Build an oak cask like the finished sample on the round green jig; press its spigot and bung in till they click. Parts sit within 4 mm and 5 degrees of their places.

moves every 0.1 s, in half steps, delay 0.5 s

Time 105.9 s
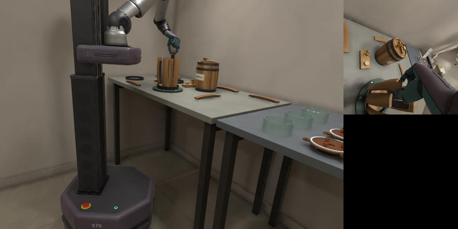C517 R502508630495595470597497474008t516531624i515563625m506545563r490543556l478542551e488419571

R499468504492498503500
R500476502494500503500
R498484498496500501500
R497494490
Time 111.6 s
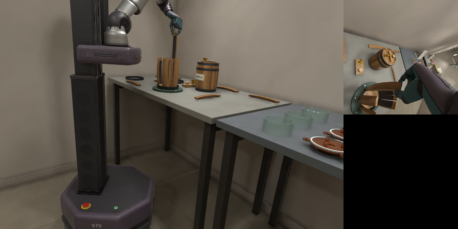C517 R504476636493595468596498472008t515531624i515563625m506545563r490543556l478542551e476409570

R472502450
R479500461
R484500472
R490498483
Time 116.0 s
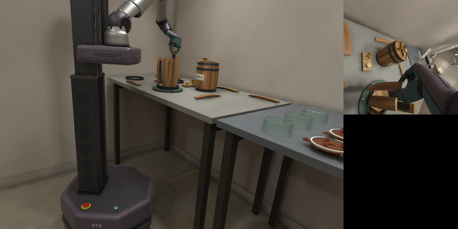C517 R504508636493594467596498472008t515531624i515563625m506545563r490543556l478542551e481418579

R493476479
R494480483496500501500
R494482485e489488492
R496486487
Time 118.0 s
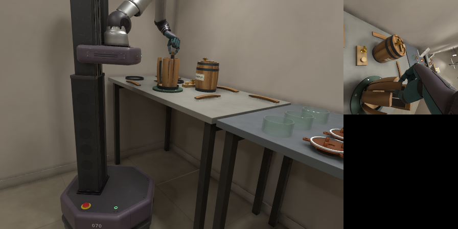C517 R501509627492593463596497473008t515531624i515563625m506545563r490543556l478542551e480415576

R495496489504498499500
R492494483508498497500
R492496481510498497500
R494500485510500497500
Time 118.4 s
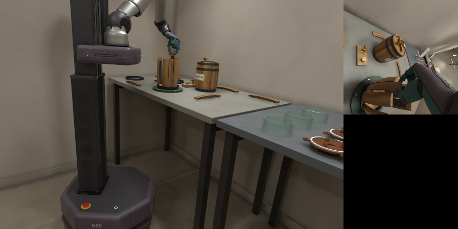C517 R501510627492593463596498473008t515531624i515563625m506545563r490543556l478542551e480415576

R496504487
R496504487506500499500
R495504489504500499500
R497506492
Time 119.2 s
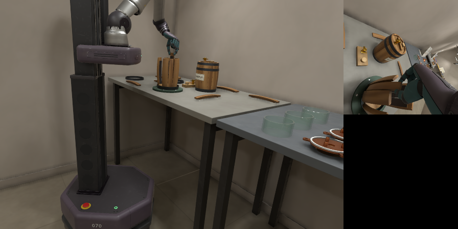C517 R500510624494595470596498473008t515531624i515563625m506545563r490543556l478542551e479411571

hold
hold
R498486500
R500474502
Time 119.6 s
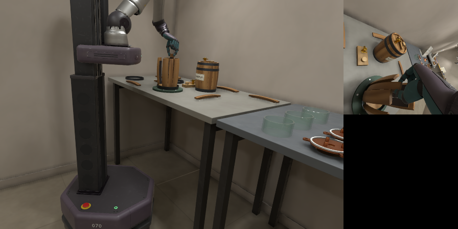C517 R500512623494595471596497473008t515531624i515563625m506545563r490543556l478542551e479411571

R502472512
R505480521
R506488529
R506492531
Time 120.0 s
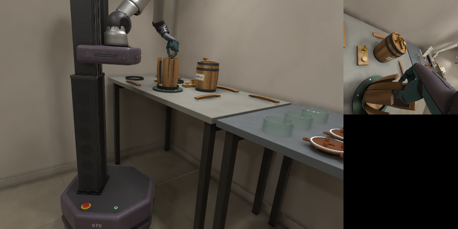C517 R500513623494595471596497473008t515531624i515563625m506545563r490543556l478542551e479412571

R503494521
R501496508
hold
hold
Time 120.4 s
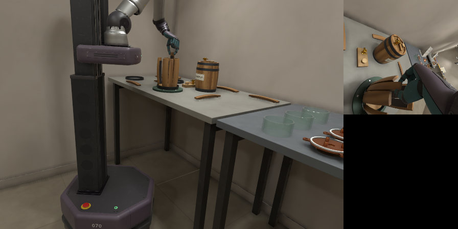C517 R501509626494595471596497473008t515531624i515563625m506545563r490543556l478542551e479411571

R504490517496500501500
R509476536492500503500
R509450536492500503500
R503426521
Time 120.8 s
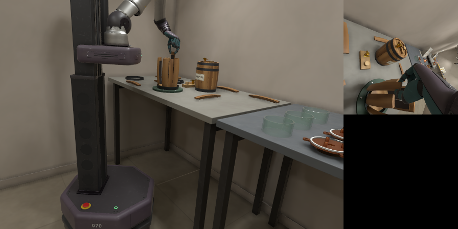C517 R502508630494595471596497473008t515531624i515563625m506545563r490543556l478542551e479413574

R499402506
R498390500
R498384498
R498384498
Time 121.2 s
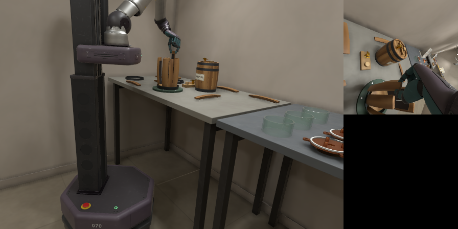C517 R503507633493595468596498473008t515531624i515563625m506545563r490543556l478542551e480415576

R498386498
R497394496
R488418482
R480446467
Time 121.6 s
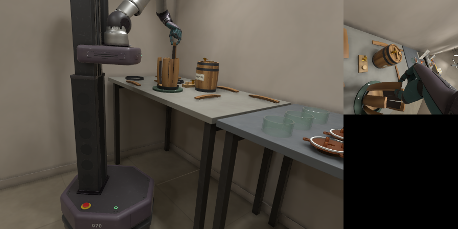C517 R504491636493594466596498473008t515531624i515563625m506545563r490543556l478542551e477412574

R472474450
R467490443
R467500445
R470500450
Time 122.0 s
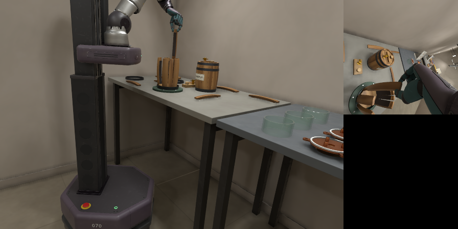C517 R504471636493594467596498473008t515531624i515563625m506545563r490543556l478542551e473407570

R479500461
R484500472
hold
hold
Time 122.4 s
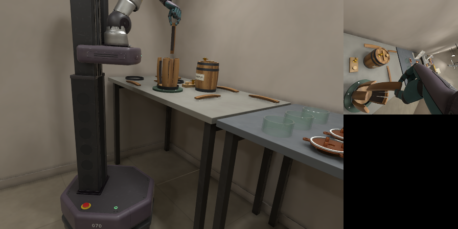C517 R500464629493594467596498473008t515531624i515563625m506545563r490543556l478542551e468402563

hold
R498498498
hold
R499500496
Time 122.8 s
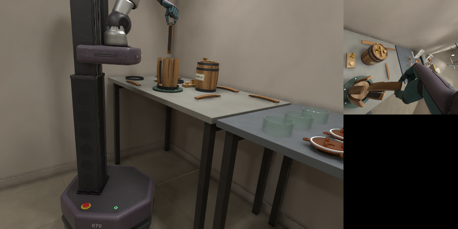C517 R495465621493594467596498473008t515531624i515563625m506545563r490543556l478542551e464398557

R499512496
R497526496
R496532501e502504512
R495530505
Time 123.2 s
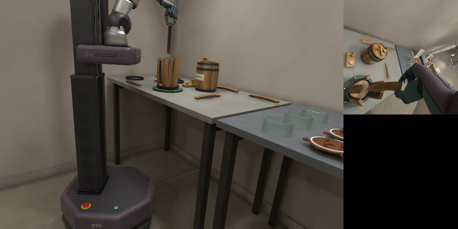C517 R495465621493594466596498473008t515531624i515563625m506545563r490543556l478542551e463398556

R496518514
R496508516
R495500520
R494496517
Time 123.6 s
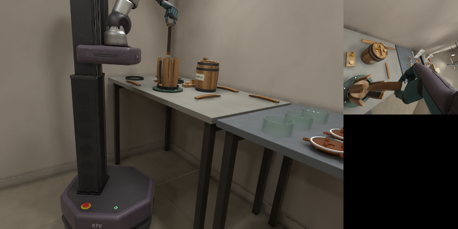C517 R495467620493594466596498473008t515531624i515563625m506545563r490543556l478542551e464398556

R495482509
R498468500
R501456496
R506456499
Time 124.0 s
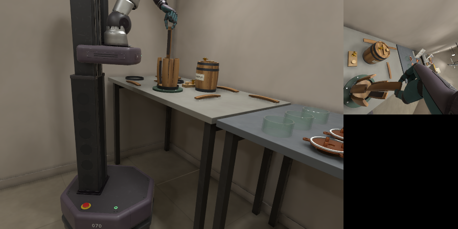C517 R494471623493594466596498473008t515531624i515563625m506545563r490543556l478542551e465399559

R523468521
R539484543500502500500
R545502554
R542520550
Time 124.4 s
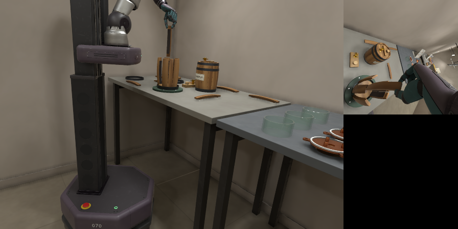C517 R494469625493594466596498473008t515531624i515563625m506545563r490543556l478542551e465400561

R526548530
R511576511
R500600500
R498610498
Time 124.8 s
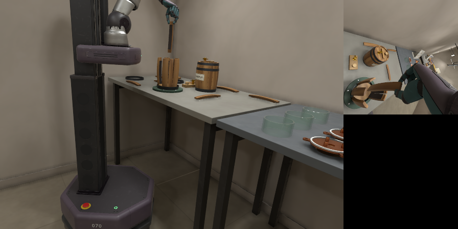C517 R498463629493594467596498473008t515531624i515563625m506545563r490543556l478542551e467401563

R498612498
R498604498
R496592497
R496580497
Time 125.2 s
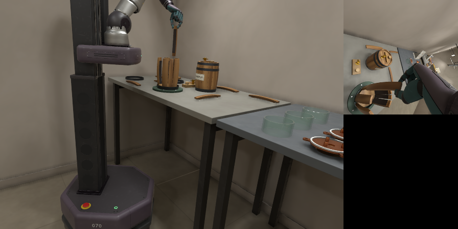C517 R504470636492594466596498472008t515531624i515563625m506545563r490543556l478542551e472407571

R498566498
R498554498
R498542498
R496528497
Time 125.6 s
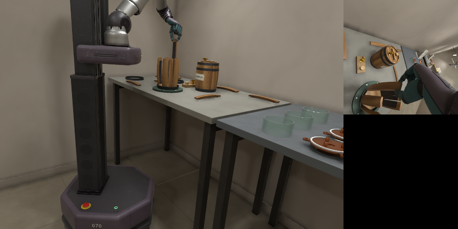C517 R504490636492594466596498472008t515531624i515563625m506545563r490543556l478542551e477412574

R498516498
hold
hold
hold
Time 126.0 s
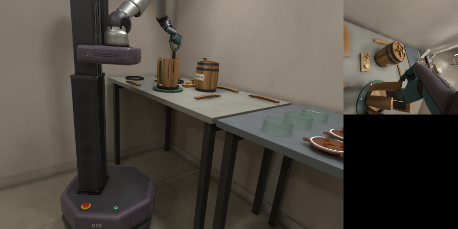C517 R504504636492594466596498472008t515531624i515563625m506545563r490543556l478542551e480416578

R495488489498500500500
R494480483
R493474479496500501500
R493476479
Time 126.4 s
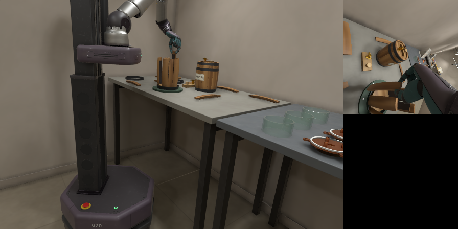C517 R504508636492594466596498472008t515531624i515563625m506545563r490543556l478542551e481418579

R492480481496500501500
R494482483
R496486487
R497490492
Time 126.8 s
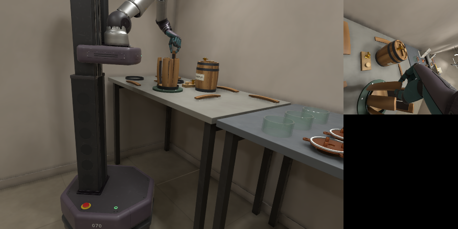C517 R503506634492594466596498472008t515531624i515563625m506545563r490543556l478542551e481417578

R496498487
R494504481
R494514481
R494522487
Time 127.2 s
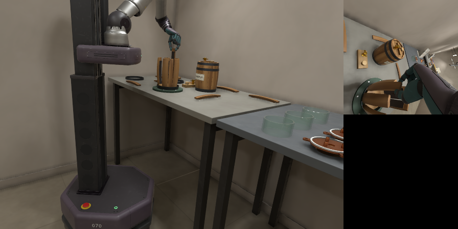C517 R502503631492593464596498473008t515531624i515563625m506545563r490543556l478542551e479414576

R495526493
R497524496
R499520496
R499516496
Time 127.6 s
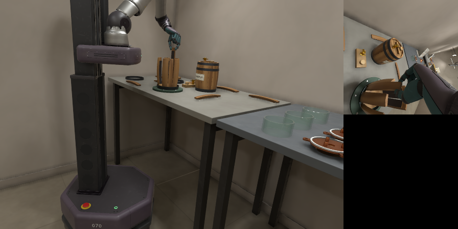C517 R502502629492593463596498472008t515531624i515563625m506545563r490543556l478542551e479413574

R497512496
R497508496
hold
hold
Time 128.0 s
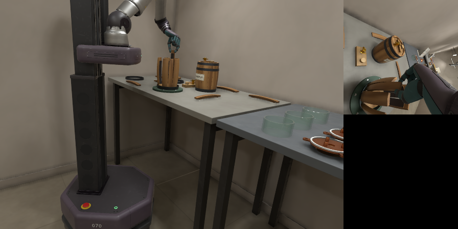C517 R501507628492593463596498472008t515531624i515563625m506545563r490543556l478542551e480414575

hold
R497504492502498498500
R496508487504498497500
R494510483506498497500
